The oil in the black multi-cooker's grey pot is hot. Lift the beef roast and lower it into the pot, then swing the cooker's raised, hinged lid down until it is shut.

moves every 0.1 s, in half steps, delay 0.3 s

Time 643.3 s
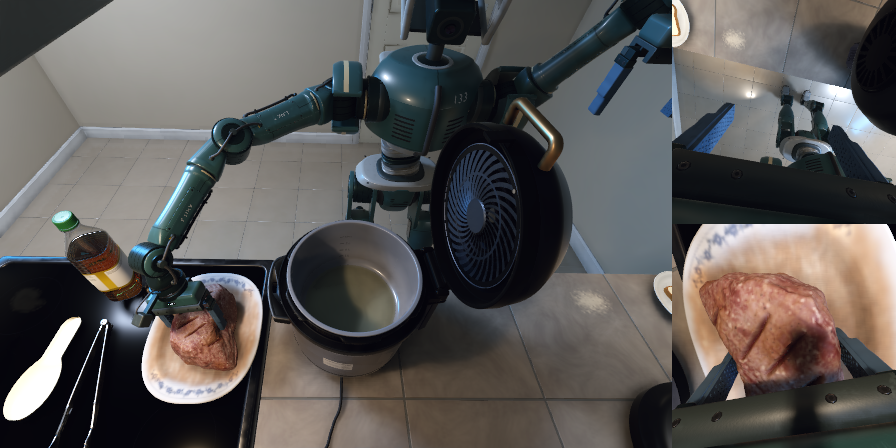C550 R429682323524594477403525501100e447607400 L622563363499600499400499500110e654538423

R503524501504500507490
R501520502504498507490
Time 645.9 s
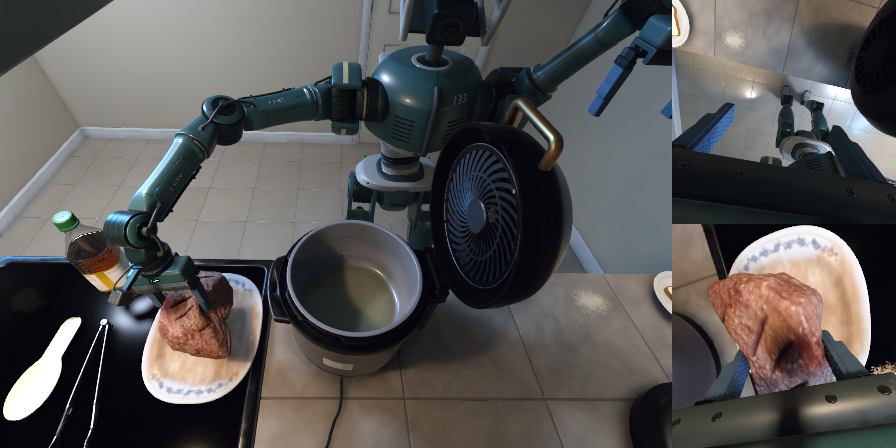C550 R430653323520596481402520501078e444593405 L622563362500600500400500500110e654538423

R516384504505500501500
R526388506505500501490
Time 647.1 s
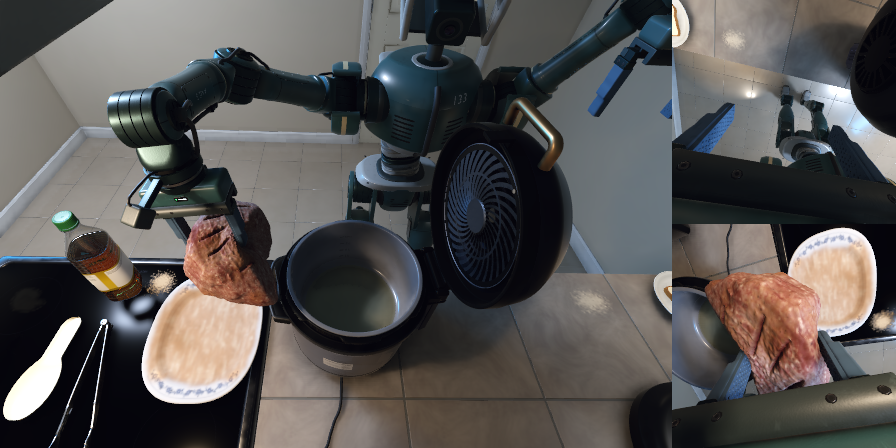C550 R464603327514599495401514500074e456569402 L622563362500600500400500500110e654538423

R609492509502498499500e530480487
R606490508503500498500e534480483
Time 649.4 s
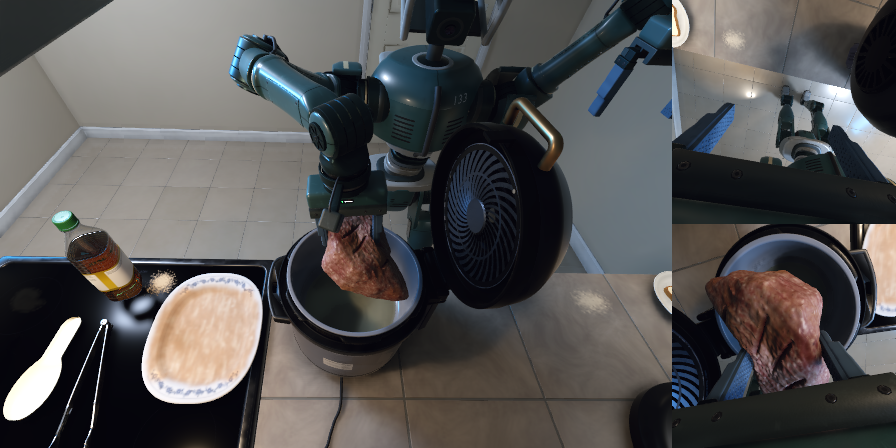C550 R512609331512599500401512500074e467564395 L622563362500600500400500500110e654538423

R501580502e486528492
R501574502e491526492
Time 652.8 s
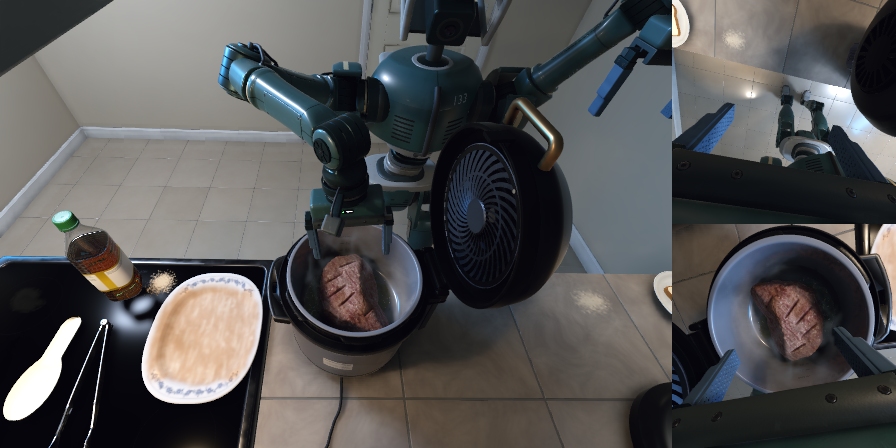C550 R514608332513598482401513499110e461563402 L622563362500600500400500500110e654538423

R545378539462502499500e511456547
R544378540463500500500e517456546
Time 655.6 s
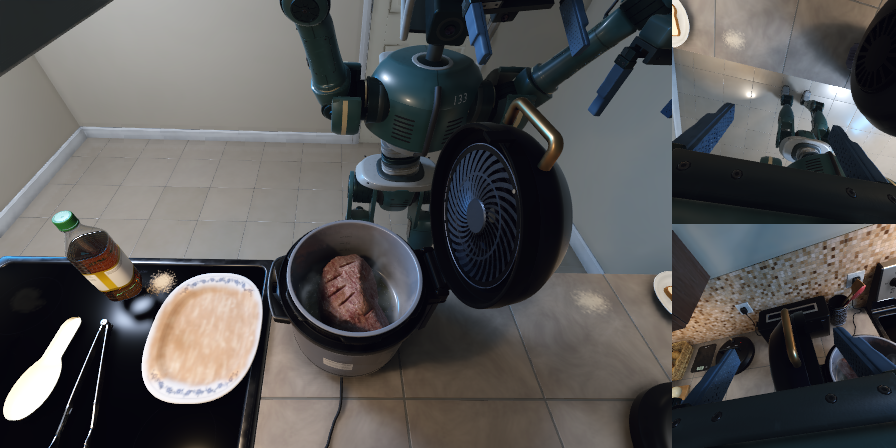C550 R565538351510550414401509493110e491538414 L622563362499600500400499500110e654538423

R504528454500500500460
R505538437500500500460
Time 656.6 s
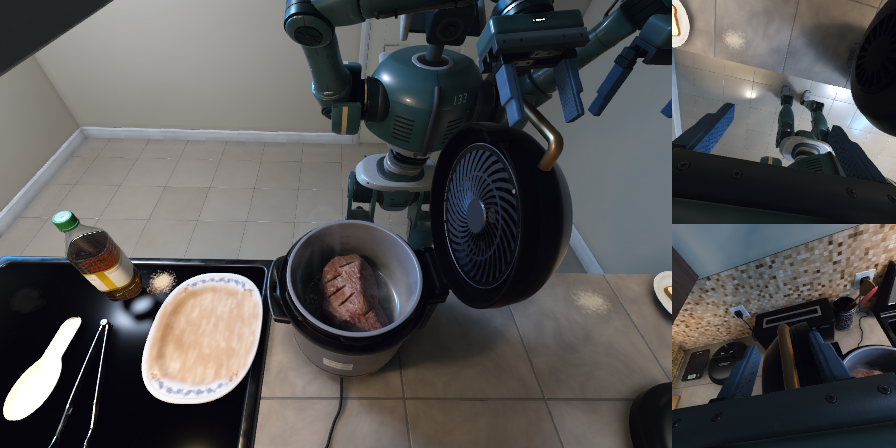C550 R567551330510550414401509494049e494544402 L622563362500600500400500500110e654538423

hold
hold
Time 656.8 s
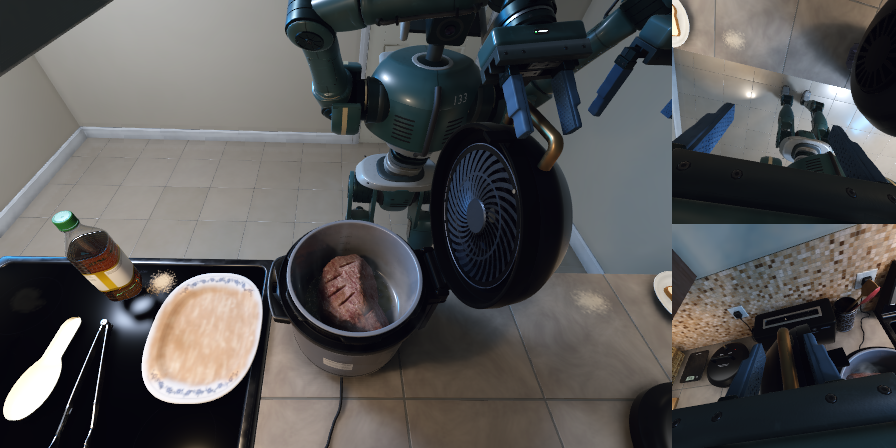C550 R567551329510550414401509494046e494544402 L622563362499600500400499500110e654538423

R500500500500500500493
hold
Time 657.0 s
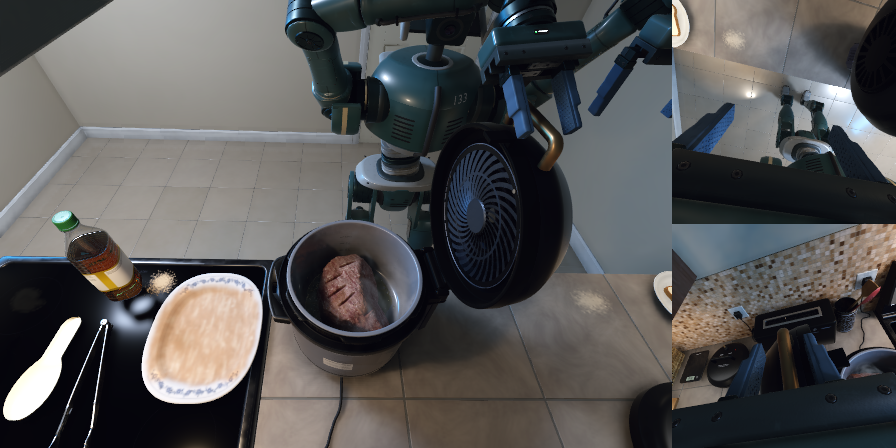C550 R567551329510550414401509494046e494544402 L622563363499600500400499500110e654538423

hold
R500500500500500500493
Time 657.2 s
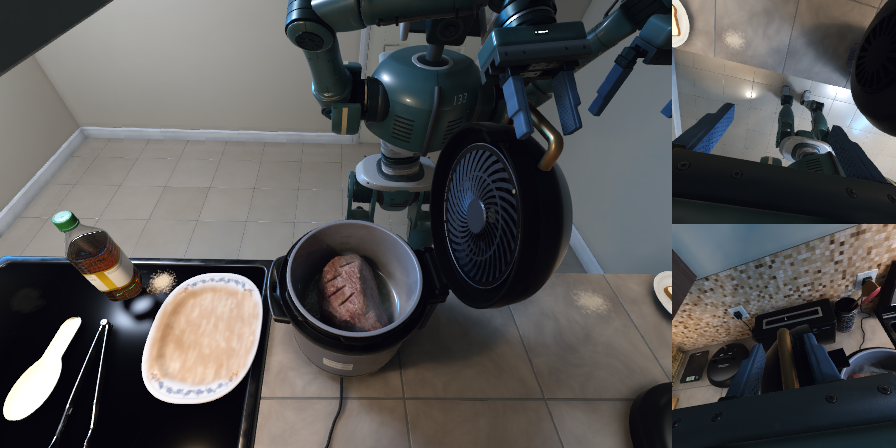C550 R567551329510550414401509494046e494544402 L622563362499600500400499500110e654538423

hold
R500500500500500500493
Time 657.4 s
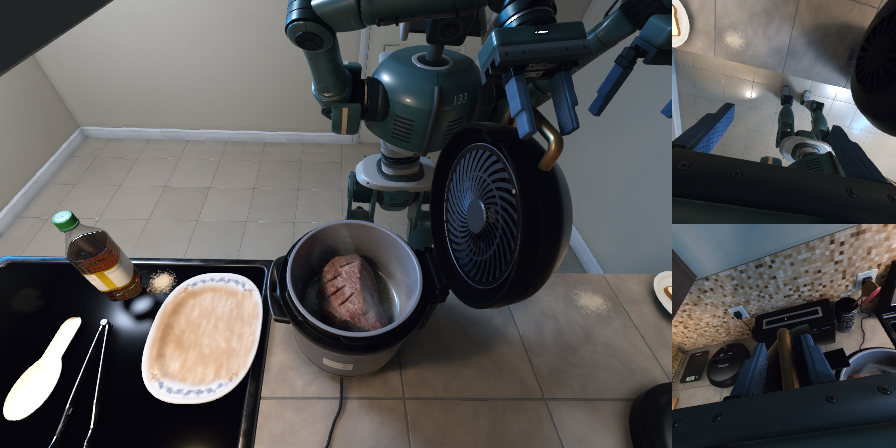C550 R567551329510550414401509494039e494544402 L622563362499600500400499500110e654538423

hold
R500500500500500500493
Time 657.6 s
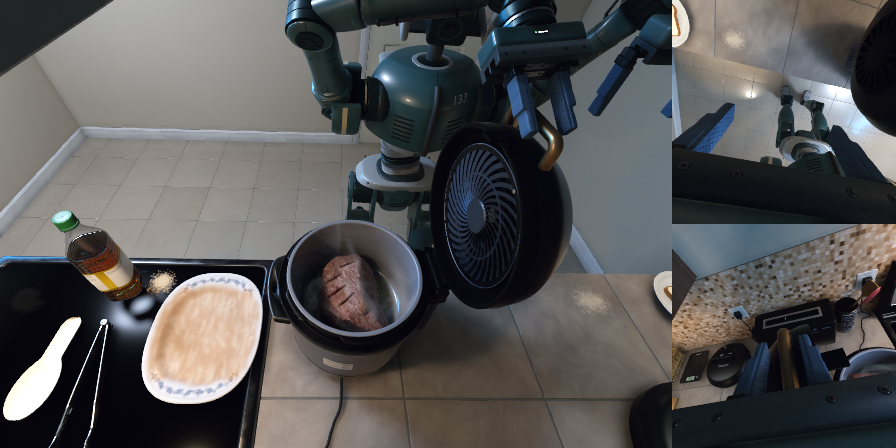C550 R567551329510550414401509494032e494544402 L622563362499600500400499500110e654538423

hold
R500500500500500500493
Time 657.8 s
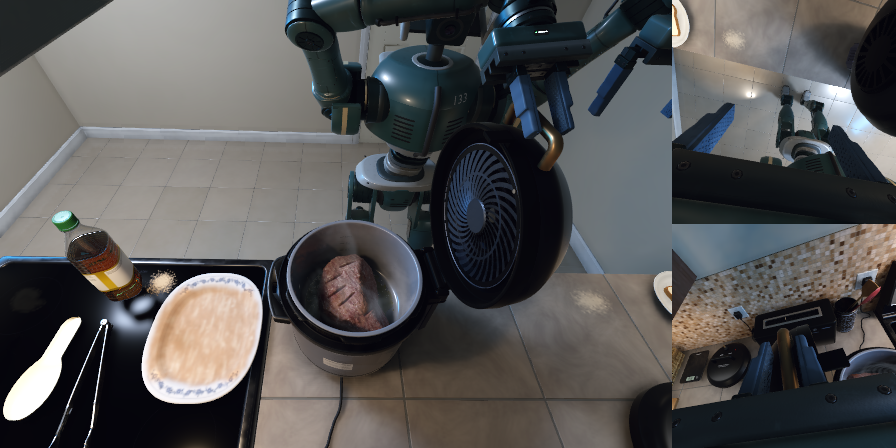C550 R567551329510550414401509494025e494544402 L622563362499600500400499500110e654538423

hold
hold
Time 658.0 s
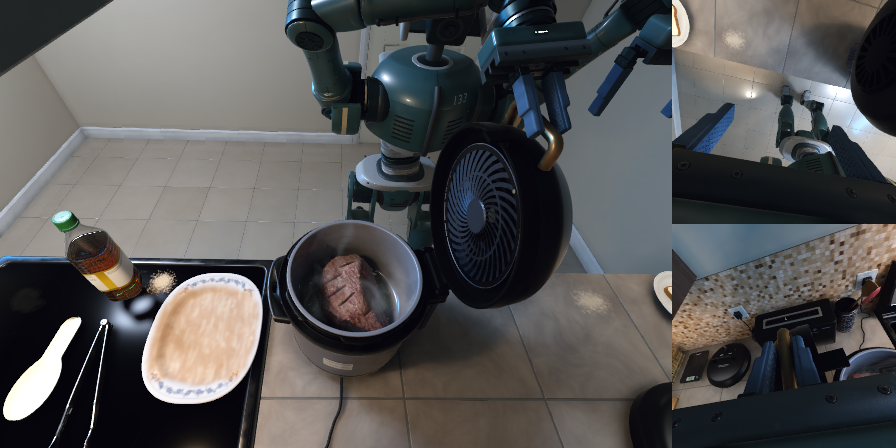C550 R567551329510550414401509494018e494544402 L622563362499600500400499500110e654538423

R500498500
R484498500500500496494
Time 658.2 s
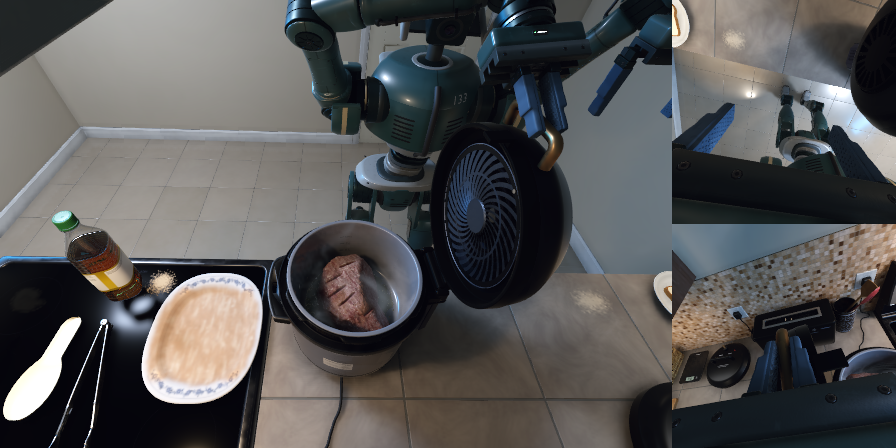C550 R567551329510550414401509494015e494544402 L622563362500600500400500500110e654538423

R462496499499500491504
R429496497501502486500
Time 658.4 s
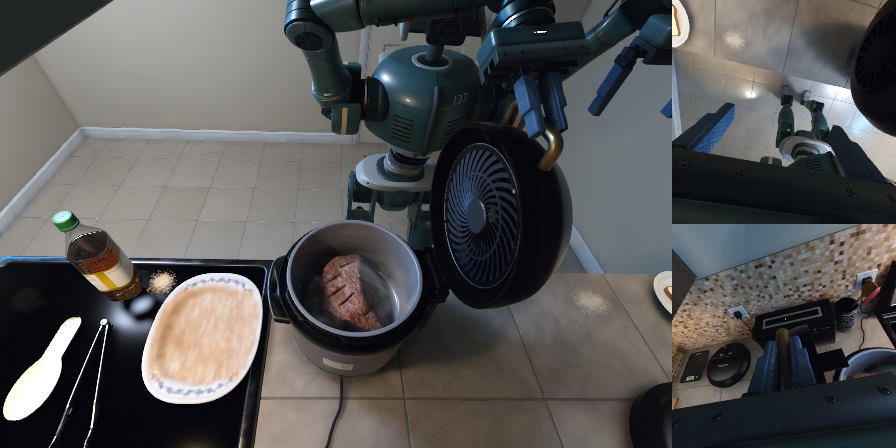C550 R567551329510550414401509493015e493544402 L622563362500600500400500500110e654538423

R407498496501502481500
R393506495501504478500e406532522
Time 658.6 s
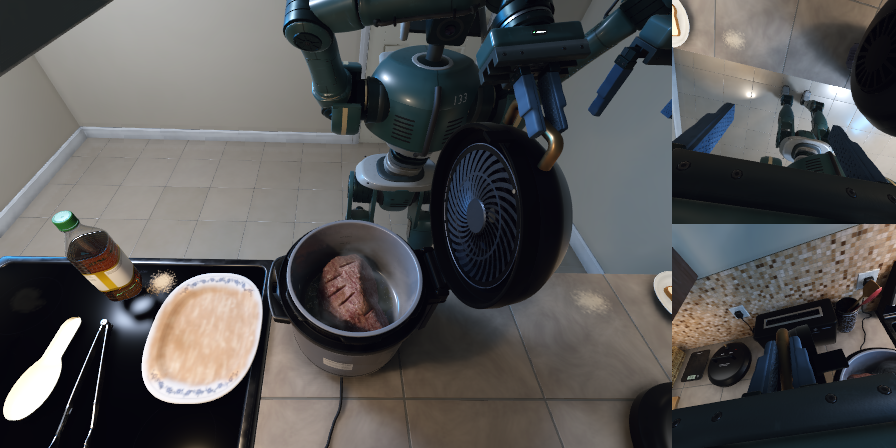C550 R566551329512550414401511492015e489545402 L623563362499600500400499500110e654538423

R391512496503504477500
R391520496505502476500
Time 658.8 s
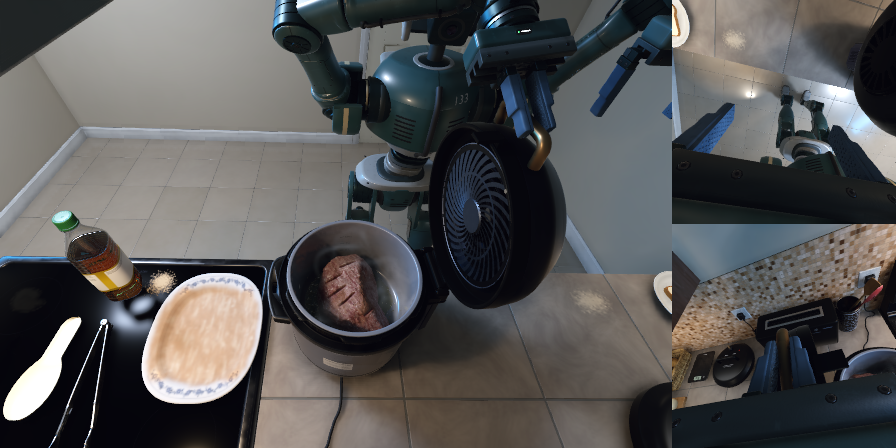C550 R558551328516549414402517492015e480548403 L623563362499600500400499500110e654538423

R394528496505502476500
R394536496503502477500
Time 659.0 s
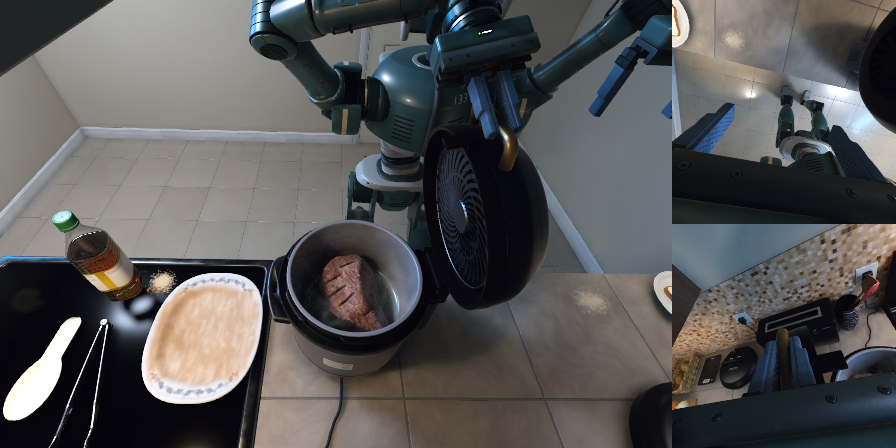C550 R547551327520547414404526492015e469553405 L622563362499600500400499500110e654538423

R400542498503502477500e424564537
R404548498505502476500e432564542
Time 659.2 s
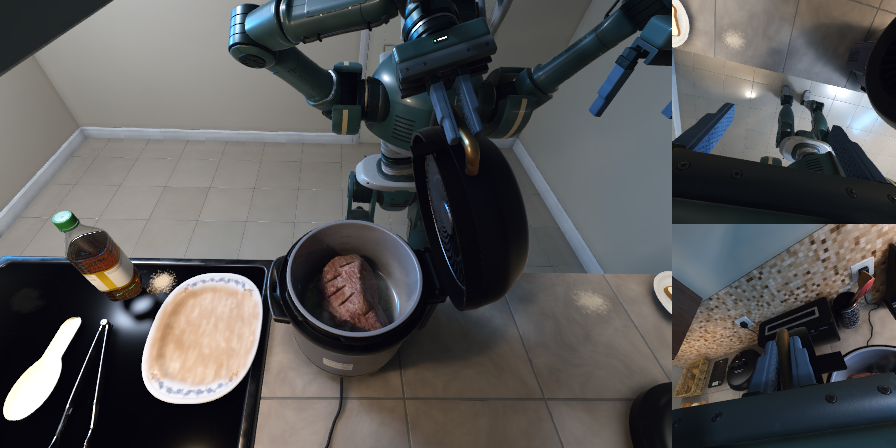C550 R536553326525546415407535492015e459560408 L623563362499600500400499500110e654538423

R408554500505502476500
R412560500505502476500
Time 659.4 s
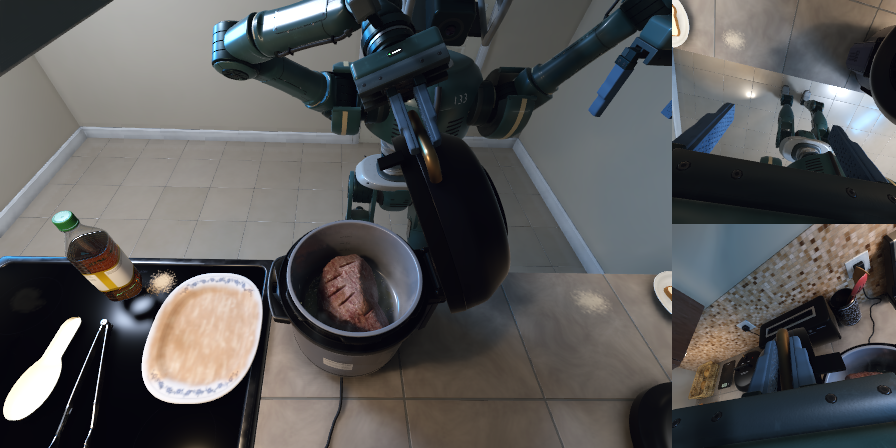C550 R525557326529544415410544492015e451567411 L622563362499600500400499500110e654538423

R418564501506502478500
R422570501506500478500
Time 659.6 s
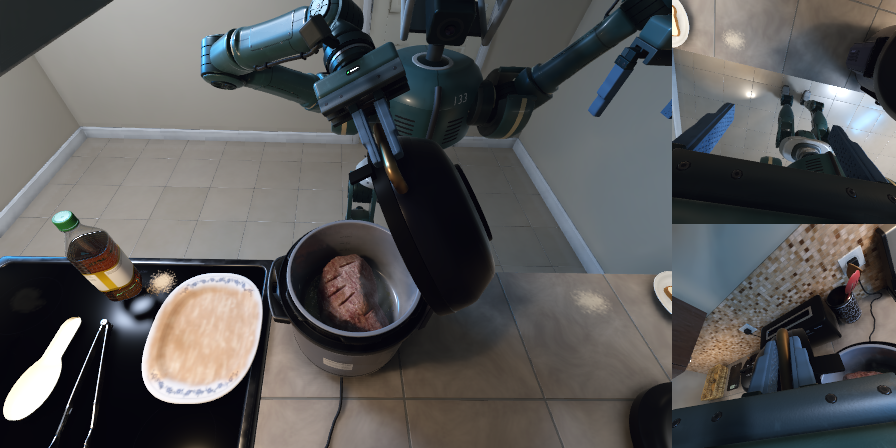C550 R515562325533541415415552493015e444575416 L622563362499600500400499500110e654538423

R425576502505500476500
R432580502505500476500
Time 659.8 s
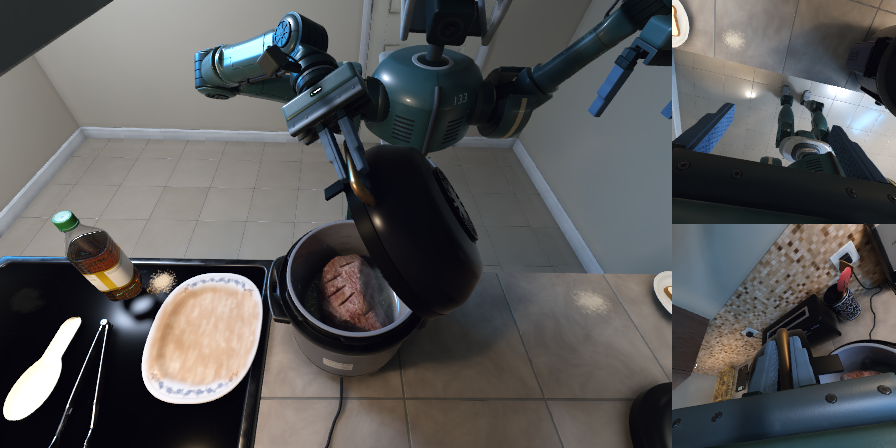C550 R506568324536538415420560493015e438583421 L622563362499600500400499500110e654538423

R437584504505500476500
R445586504505500476500
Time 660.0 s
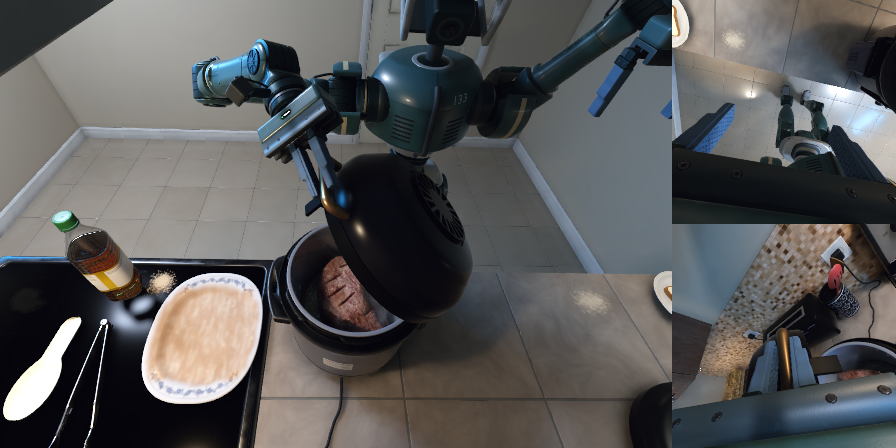C550 R497576323540536415426567494015e435590426 L622563362499600500400499500110e654538423

R450590506505500476500
R457594506506500478500
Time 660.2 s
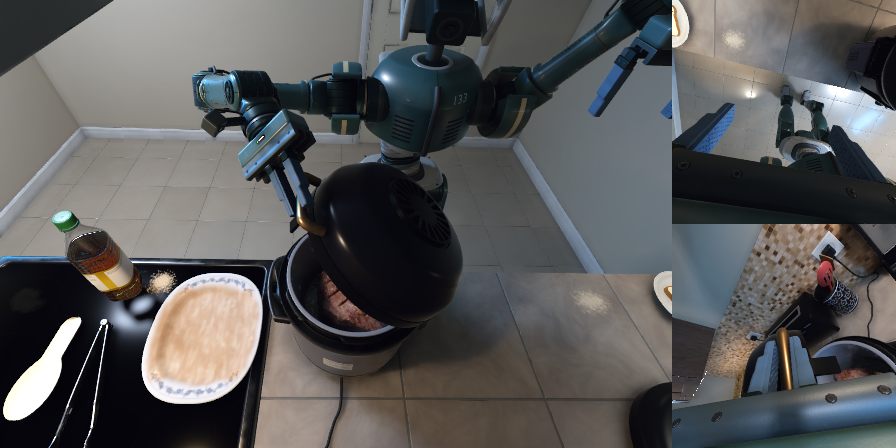C550 R489584323543532416433574494015e432596432 L622563362500600500400500500110e654538423

R465594507506498478500
R472590507504498479500
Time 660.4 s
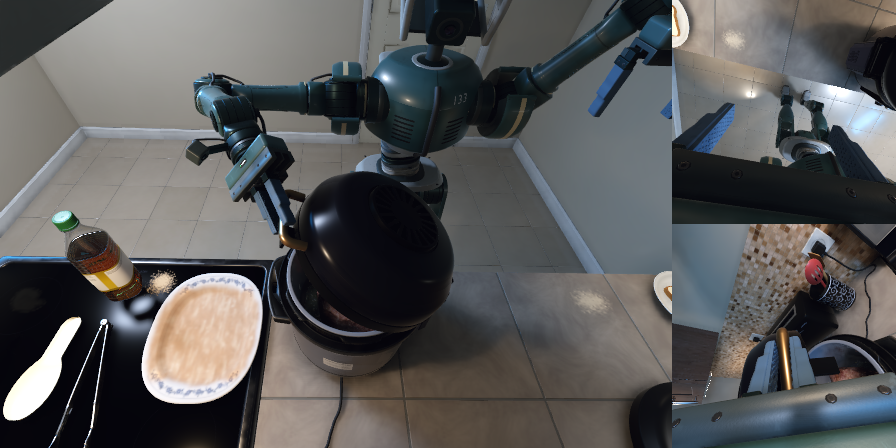C550 R483594322546529416440580495015e431601437 L622563362499600500400499500110e654538423

R482578508505500481500
R489562509504500486500
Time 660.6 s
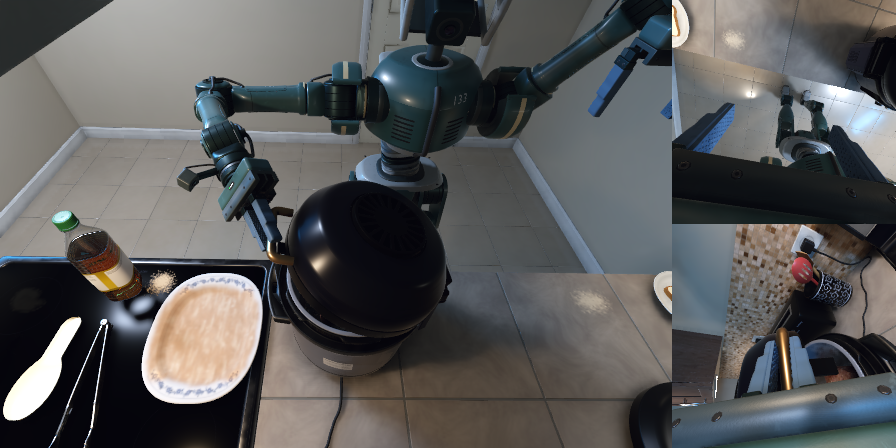C550 R478604322548525416447585495015e431603440 L622563362500600500400500500110e654538423

R493548508503498489500
R498538508504496491500
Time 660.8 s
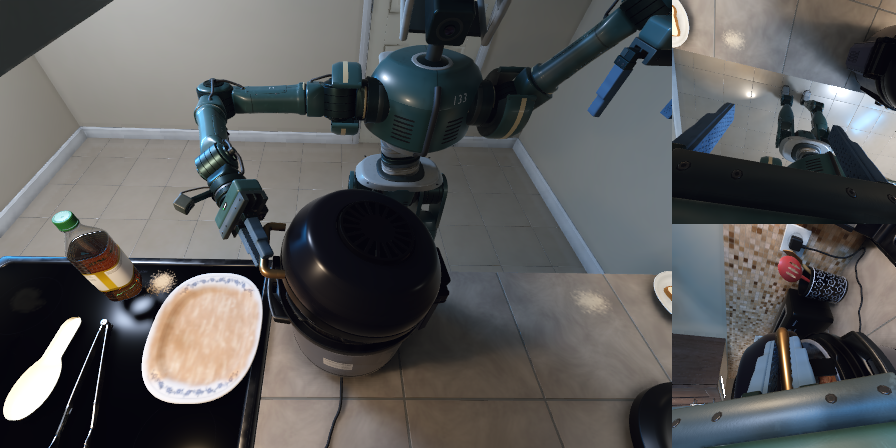C550 R475613322550522416454589496015e430605442 L622563362500600500400500500110e654538423

R499530510503498494500
R501526509503498494500
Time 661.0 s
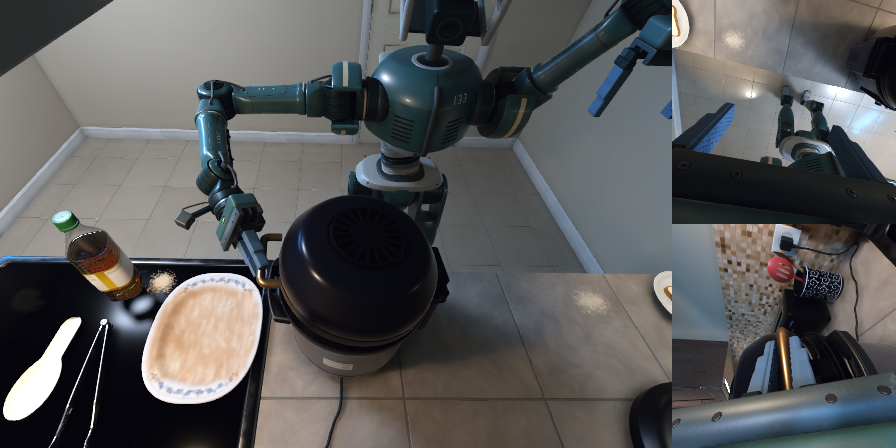C550 R473619321550519416459591496015e430605442 L622563362500600500400500500110e654538423

R501528509503498494500
R501530509503498494500
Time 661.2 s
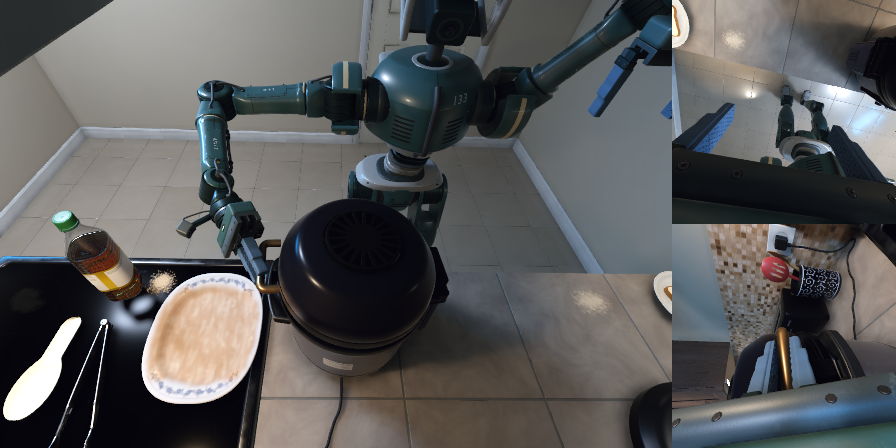C550 R473623321551518416462592497015e430605441 L622563362500600500400500500110e654538423

R501530509504498495500
hold
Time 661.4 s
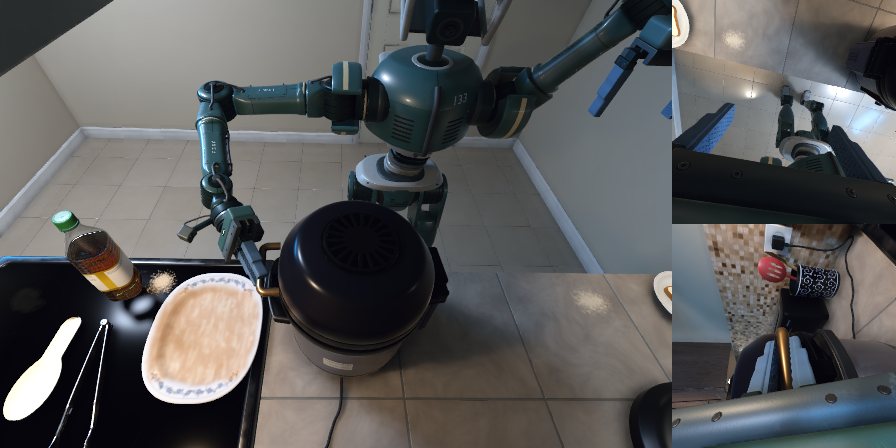C550 R472625321552517416465593497015e431606441 L622563362500600500400500500110e654538423

R502520508
hold
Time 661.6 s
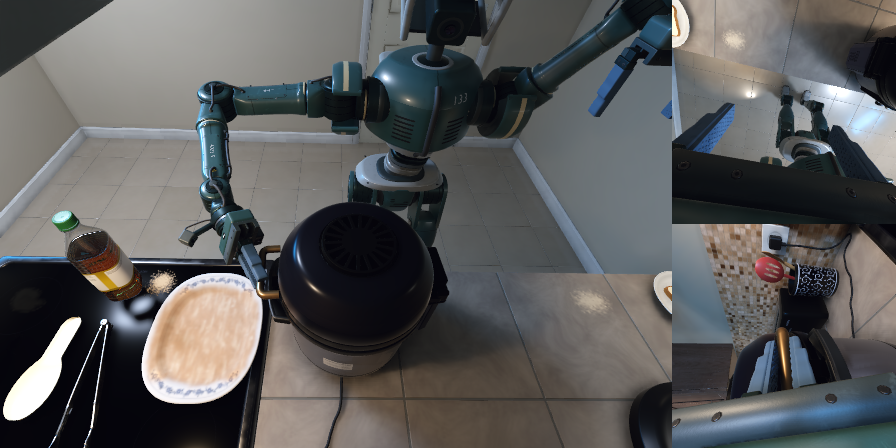C550 R472627321552515416467594497015e431606441 L622563362500600500400500500110e654538423

R502520508503496501500
hold
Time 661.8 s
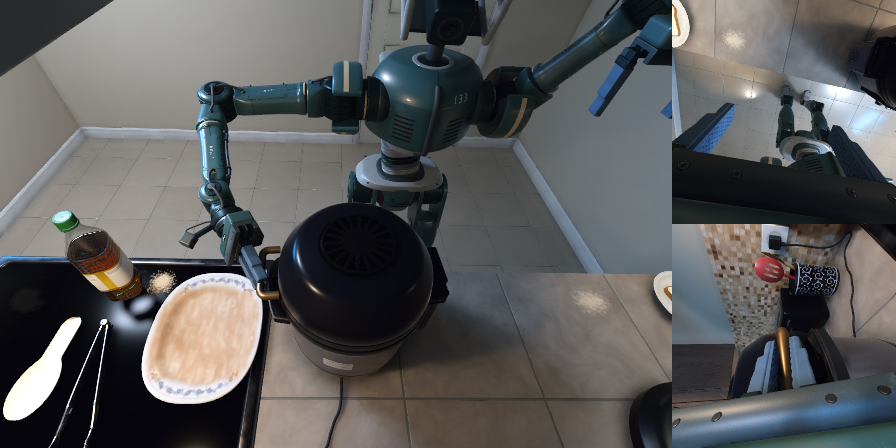C550 R472627321552515416468595497015e431606441 L622563362499600500400499500110e654538423

hold
hold
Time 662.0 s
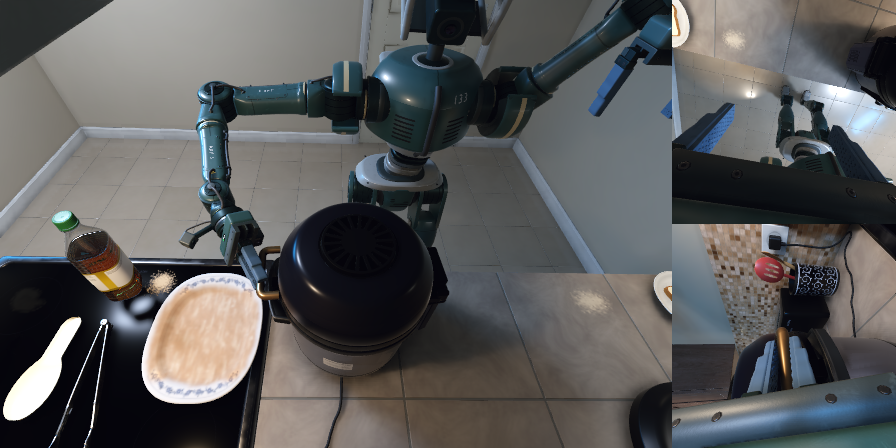C550 R472627321552515416468595497015e431606441 L622563362499600500400499500110e654538423

R500508504
R500496500
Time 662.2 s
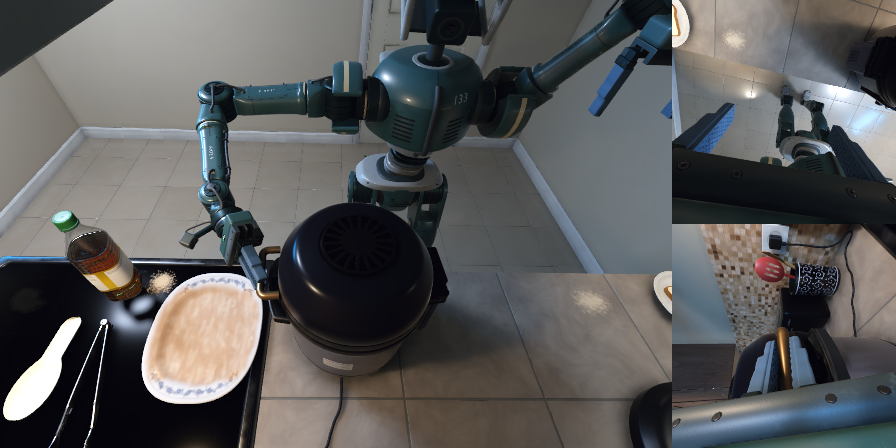C550 R472627321552514416468595496015e431606441 L623563362499600500400499500110e654538423

R499494498
hold
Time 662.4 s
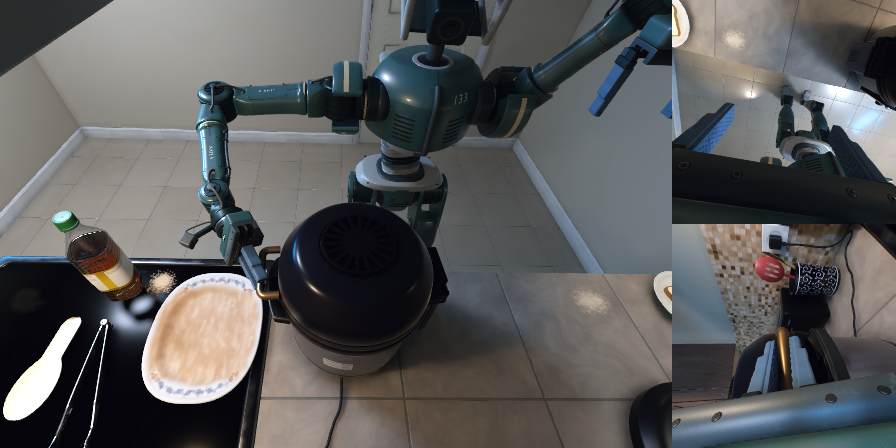C550 R472627321552515416468595497015e431606441 L622563362499600500400499500110e654538423

hold
hold
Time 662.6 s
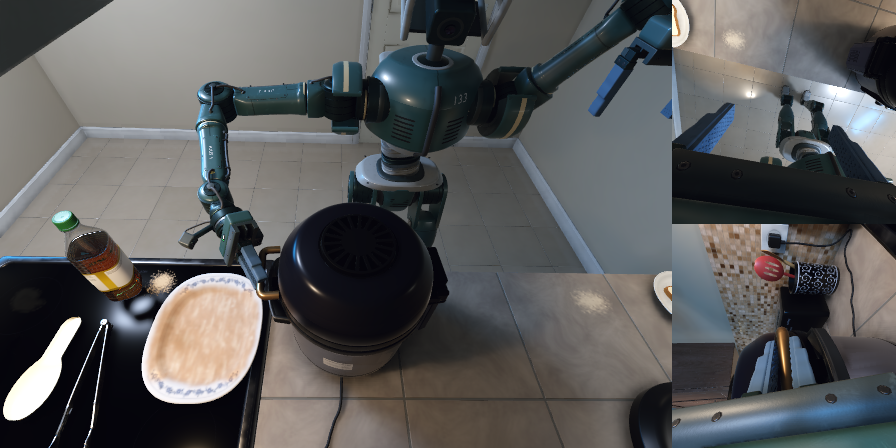C550 R472627321553516417467595497015e431606440 L622563362500600500400500500110e654538423

R499496498500502500535
R497498502
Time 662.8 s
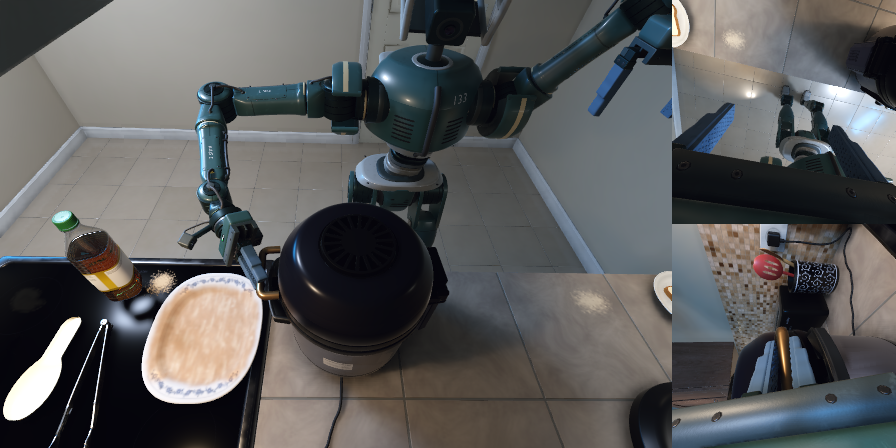C550 R472627321554516417467594497015e431606440 L622563362500600500400500500110e654538423

R488498519
R477496536
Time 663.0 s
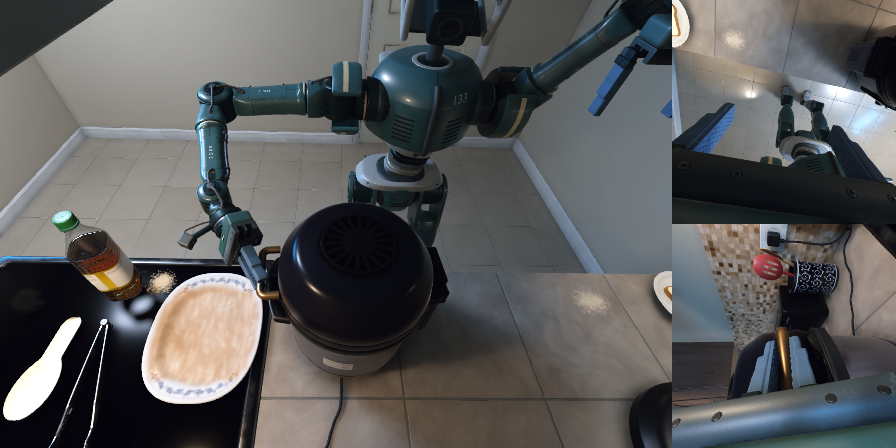C550 R472627321554516417467594497015e431606440 L622563362500600500400500500110e654538423

R463484551
R453474559e501512566 Le498500501
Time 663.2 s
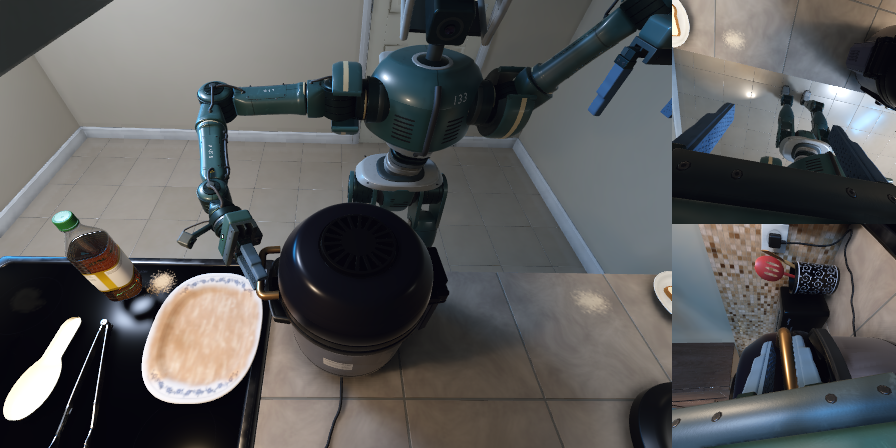C550 R472627322553516417467594497031e430606442 L622563362499600500400499500110e654538423

R444464562e505516569
R443460558
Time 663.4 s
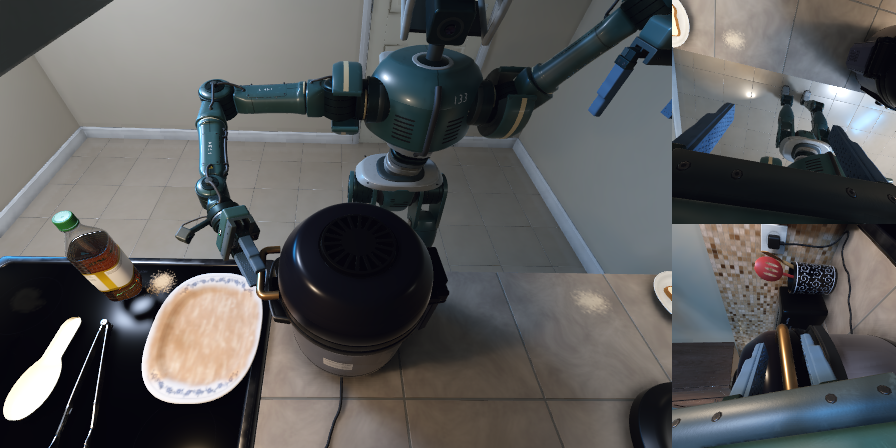C550 R468626327553516417467594497049e430606448 L622563362499600500400499500110e654538423

R451466547
R468476532
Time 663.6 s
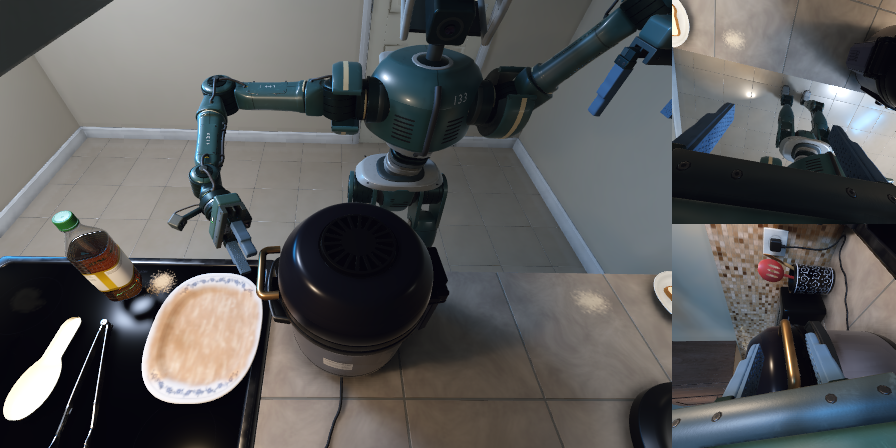C550 R463622333553516416467594497050e431608456 L622563362499600500400499500110e654538423

R484488516
R495496503
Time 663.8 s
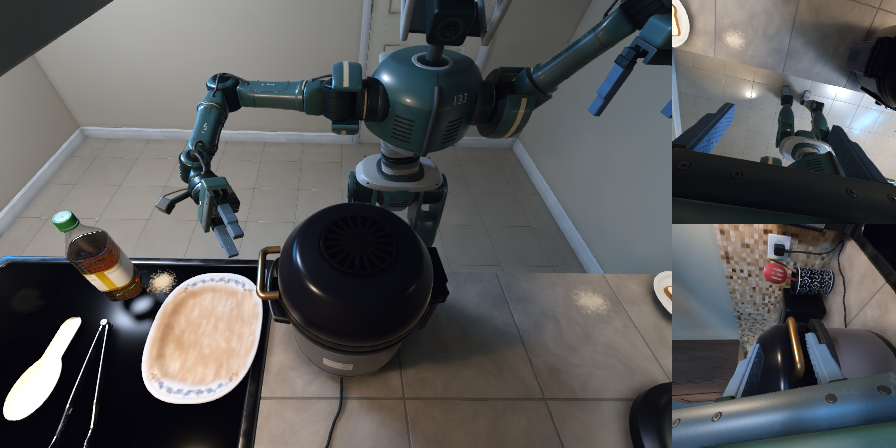C550 R456618340553516416467594497050e432608462 L622563363500600500400500500110e654538423

hold
R500500500
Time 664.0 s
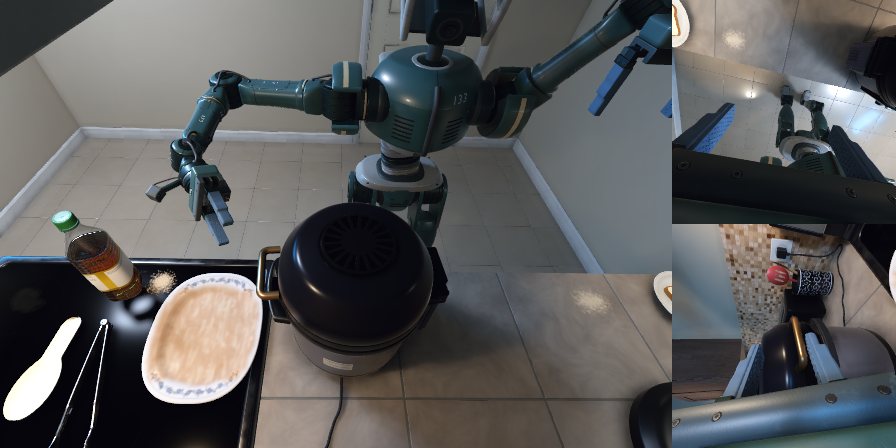C550 R453616343553516417467594497050e432608463 L622563362499600500400499500110e654538423

hold
hold
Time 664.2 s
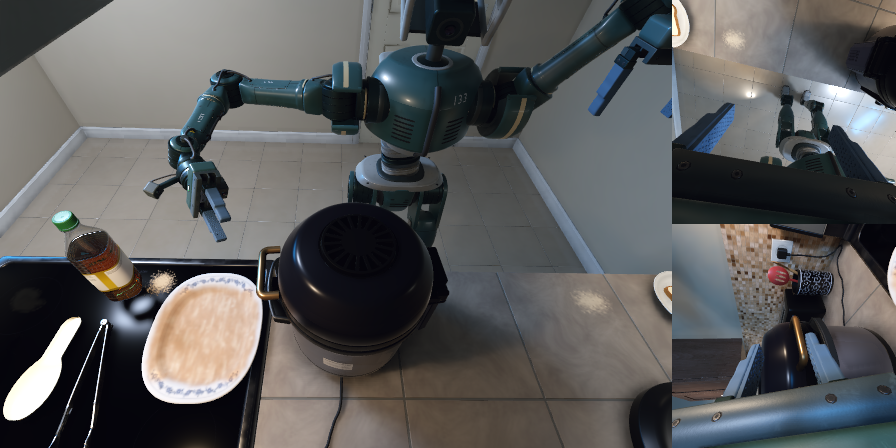C550 R453615343553516417467594497050e432608463 L622563362499600500400499500110e654538423

hold
hold
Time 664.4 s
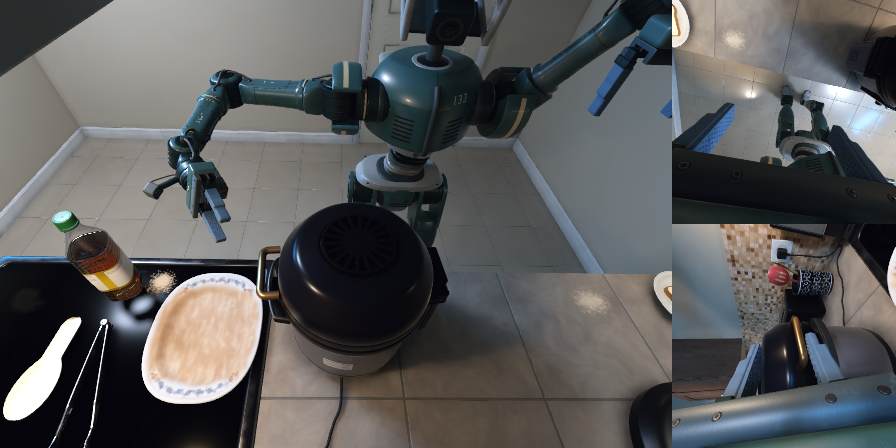C550 R453615343553516417467594497050e432608463 L622563362500600500400500500110e654538423

hold
hold
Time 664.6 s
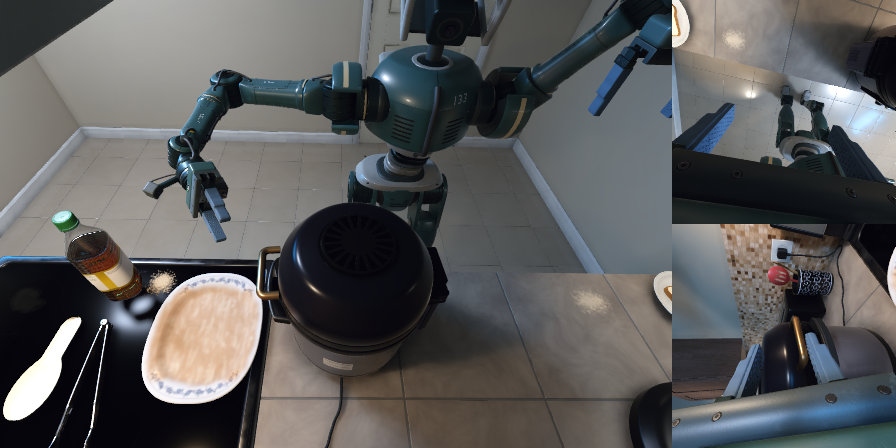C550 R453615343553516417467594497050e432608463 L622563362500600500400500500110e654538423

hold
hold
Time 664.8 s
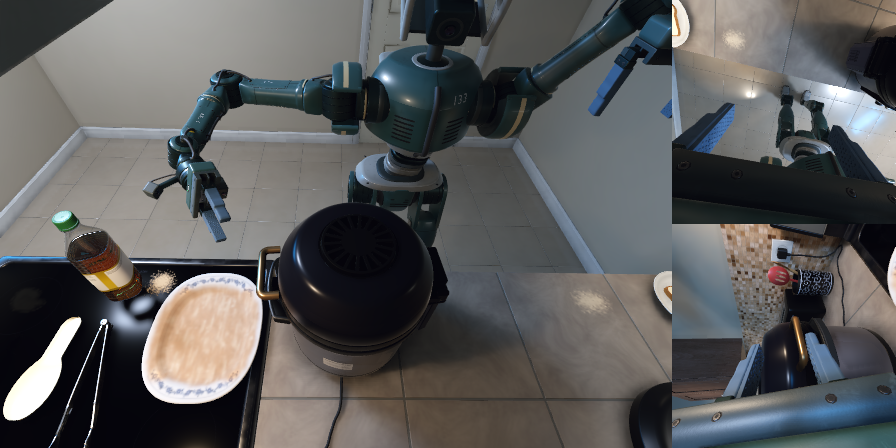C550 R453615343553516417467594497050e432608463 L622563362500600500400500500110e654538423

hold
hold
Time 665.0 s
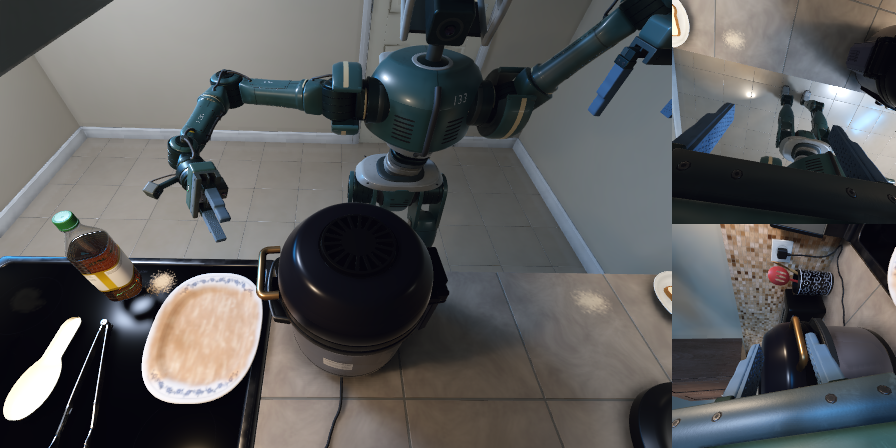C550 R453615343553516417467594497050e432608463 L622563362499600500400499500110e654538423

hold
hold
